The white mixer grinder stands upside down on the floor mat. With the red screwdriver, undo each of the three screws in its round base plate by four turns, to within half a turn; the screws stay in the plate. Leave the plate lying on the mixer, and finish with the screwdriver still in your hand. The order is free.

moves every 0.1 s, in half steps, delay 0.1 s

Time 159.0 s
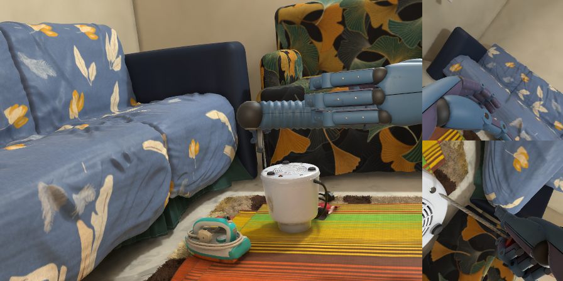C511 R552572632582534546449506586000t560616588i522537558m506535552r489533547e640557570 L536515389454508588589506546050t515491644i523426642m506426642r489425637e678523289

R496508489501526498500e480502475
hold
hold
hold
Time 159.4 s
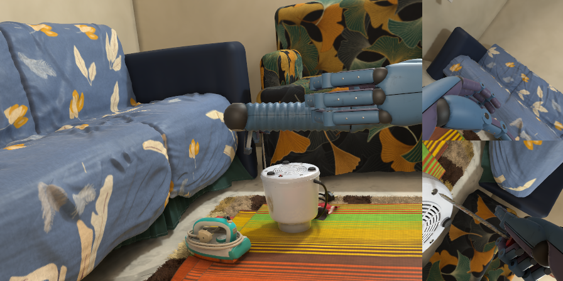C511 R552572628589533531465506594000t560616588i522537558m506535552r489533547e628556560 L536515389454508588589506546050t515491644i523426642m506426642r489425637e678523289

R496506502
R496506502
R496514505498502499500 L499504502
R496522505
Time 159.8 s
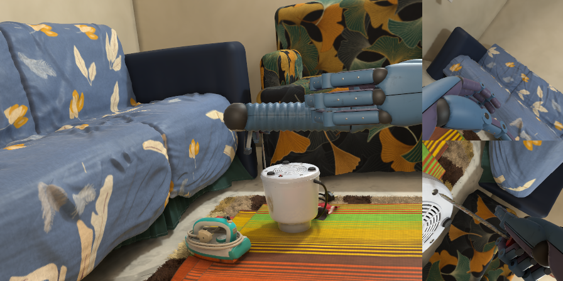C511 R552572628589533531465506594000t560616588i522537558m506535552r489533547e628556560 L536515389454508588589506546050t515491644i523426642m506426642r489425637e678523289

R496522505
R496518502
R495516503
R495518503499496502500
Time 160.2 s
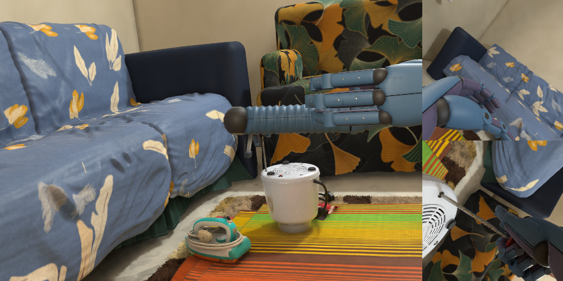C511 R553575628590533530466507594000t560616588i522537558m506535552r489533547e627556560 L536515389454508588589506546050t515491644i523426642m506426642r489425637e678523289

R495518509498482499500e555530510 L497504503
R494516516500464497500e580542514
R491516526500442497500
R487516531501428496500
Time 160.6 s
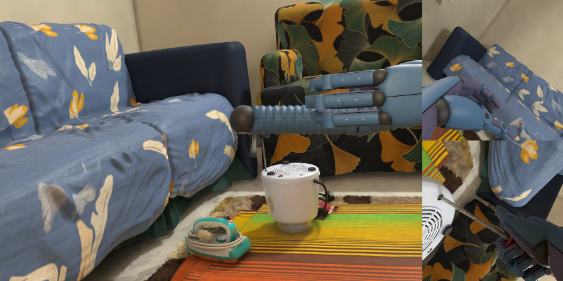C511 R551575631582535545450506586000t560616588i522536558m505535552r488533546e632559559 L536515389454508588589506546050t515491644i523426642m506426642r489425637e678523289

R484516528501420496500
R479514524504418495500
R476514522504418495500
R472516518504418495500e641478597
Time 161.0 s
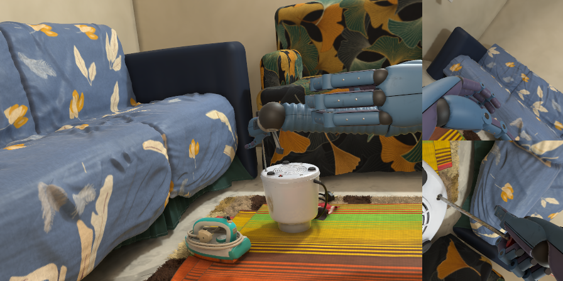C511 R545575639545535582411506546000t560616588i522536558m505535552r488533546e656565568 L536515389454508588589506546050t515491644i523426642m506426642r489425637e678523289

R470516514504418498500e635458607
R468516510504418498500e627440614
R468516504503418500500e616420620
R466516500503416500500
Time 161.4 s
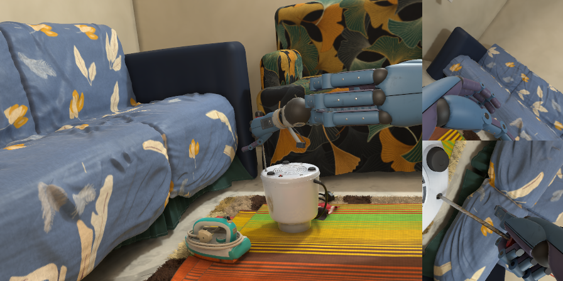C511 R536575642493535594401507490000t560616588i522536558m505535552r488534546e678559586 L536515389454508588589506546050t515491644i523426642m506426642r489425637e678523289

R467516495503416500500
R468516491503420500500
R477516490502432501500
R484516491500444503500
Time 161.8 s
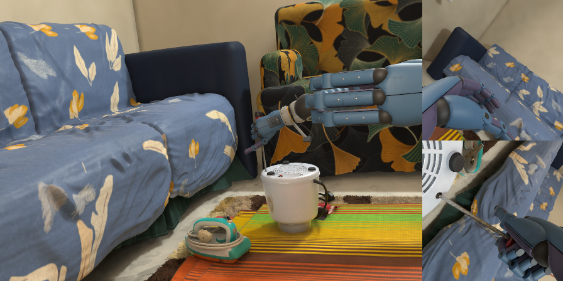C511 R526575639444534576421507439000t560616588i522536558m505535551r488534547e688537610 L536515389454508588589506546050t515491644i523426642m506426642r489425637e678523289

R487518491500452503500
R485518490502454501500
R486516488502452501500e503400552
R488516487500450503500e506424536
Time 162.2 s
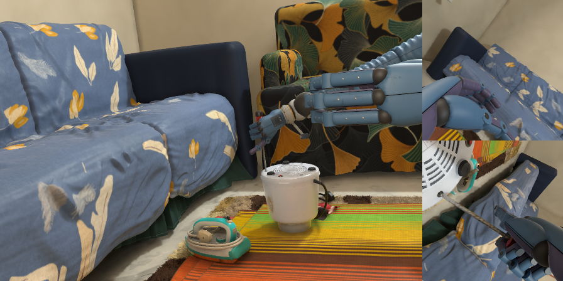C511 R522575636422534553446507416000t560616588i522536558m505535552r488534547e683514624 L536515389454508588589506546050t515491644i523426642m506426642r489425637e678523289

R490518484499448502500e508448525
R488518480500438500500e496456517
R490518475502428501500e475460513
R492518472502420501500
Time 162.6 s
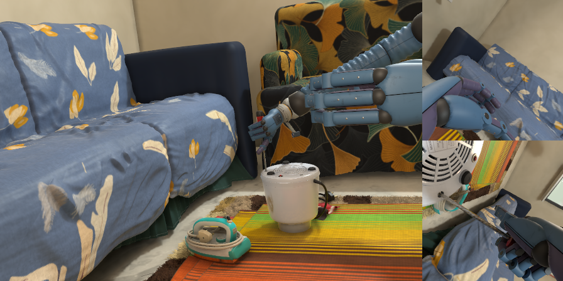C511 R519575630408534517484506402000t560616588i522536558m506535552r488533546e674506628 L536515389454508588589506546050t515491644i523426642m506426642r489425637e678523289

R496518470500420503500
R497518476500430503500
R499516483502446501500
R497502492500468503500
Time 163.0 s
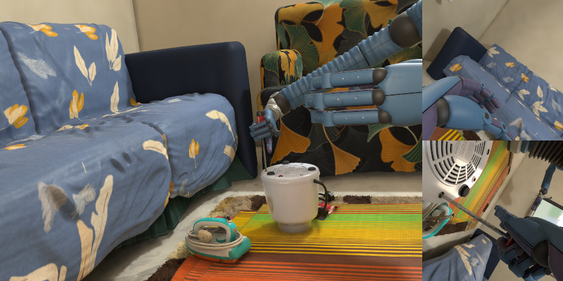C511 R519575621411534469534506406000t560616588i522537558m506535552r488533546e655506623 L536515389454508588589506546050t515491644i523426642m506426642r489425637e678523289

R497486500500490503500
R495484512500520503500
R496492523502546501500
R499508528500564500500 L499506502
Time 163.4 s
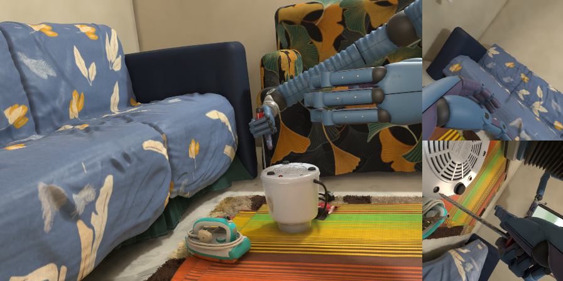C511 R519572621410533471533507406000t560616588i522537558m506535552r489533547e653505623 L536515389454508588589506546050t515491644i523426642m506426642r489425637e678523289

R501506535499578502500e651456551
R505506534499580502500e642464540
R512506529500574500500 L497506500
R515510526500568500500
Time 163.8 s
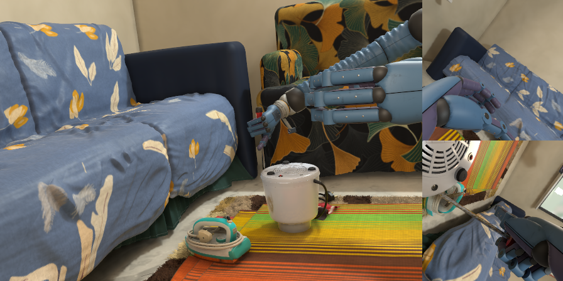C511 R519572630408533521480507402000t560616588i522537558m506535552r489533547e672504628 L536515389454508588589506546050t515491644i523426642m506426642r489425637e678523289

R513504525500566500500
R514504520500562500500
R518506516500558500500
R518508516500556500500
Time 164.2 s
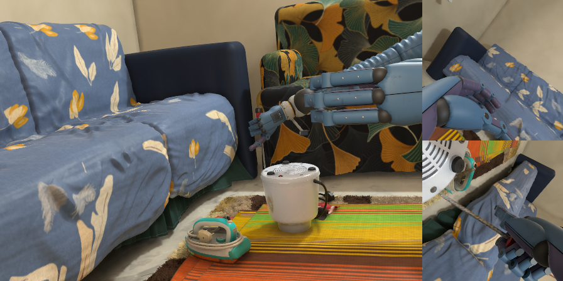C511 R523572636426533559440507421000t560616588i522537558m506535552r489533547e684512625 L536515389454508588589506546050t515491644i523426642m506426642r489425637e678523289

R518508516500558500500
R524508512500568500500
R532508512500584500500
R538506508503594500500e478598415
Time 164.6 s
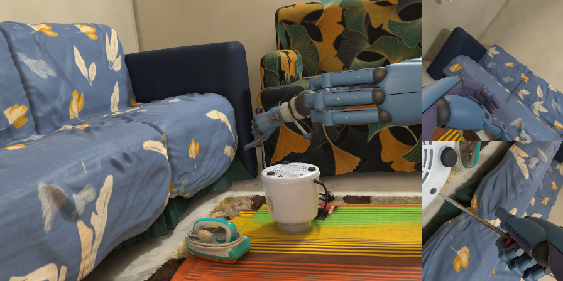C511 R530572640459534585411507454000t560616588i522537558m506535552r489533547e688533613 L536515389454508588589506546050t515491644i523426642m506426642r489425637e678523289

R540506503503600500500e448586410
R539506494503604500500e419574407
R538506483500610500500e390558404
R535506475501612498500e371536408
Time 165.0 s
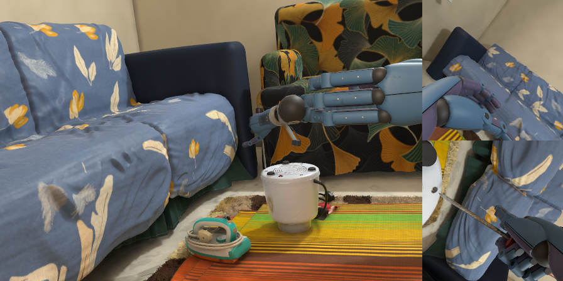C511 R542572641524534591403507523000t560616588i522537558m506535552r489533547e674553592 L536515389454508588589506546050t515491644i523426642m506426642r489425637e678523289

R529504467501614498500e359512416
R521506463501608498500e364496423 L499504502
R510504464501590498500e385494420
R502506473501564498500e418496427
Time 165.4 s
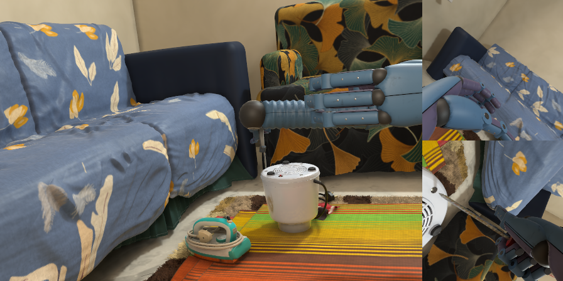C511 R552572632580534549446507584000t560616588i522537558m506535552r489533547e643557572 L536515389454508588589506546050t515491644i523426642m506426642r489425637e678523289

R497508485500534497500e464500462
hold
R495508503500502500500
hold
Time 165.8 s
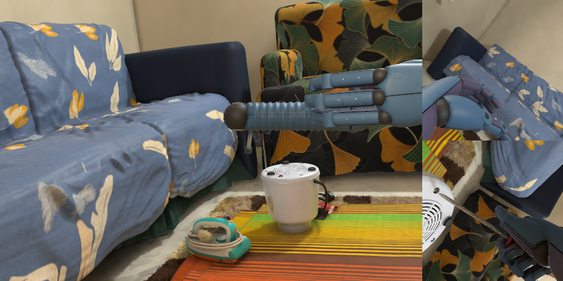C511 R553572628589533530465507594000t560616588i522537558m506535552r489533547e628556561 L536515389454508588589506546050t515491644i523426642m506426642r489425637e678523289

R495504503500500500500
R496508502 L499504502
R496516505
R496522505
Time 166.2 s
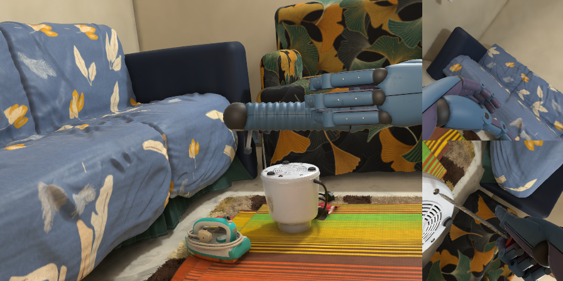C511 R552572628589533531465507594000t560616588i522537558m506535552r489533547e628556561 L536515389454508588589506546050t515491644i523426642m506426642r489425637e678523289

R496520505
R495518503
R495518503
R493518505500494500500
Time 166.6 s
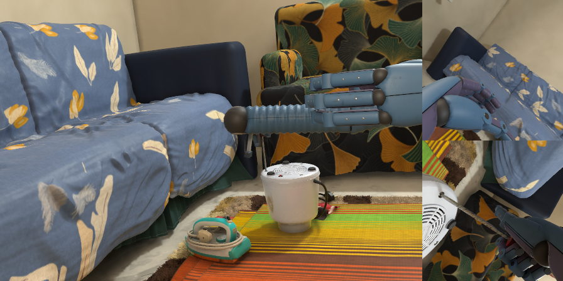C511 R552575628589533530466507594000t560616588i522537558m506535552r488533547e628556560 L536515389454508588589506546050t515491644i523426642m506426642r489425637e678523289

R494518510500478500500e557530510 L497504503
R494516519500460497500e586544516
R491516526501440496500
R485516530501426496500
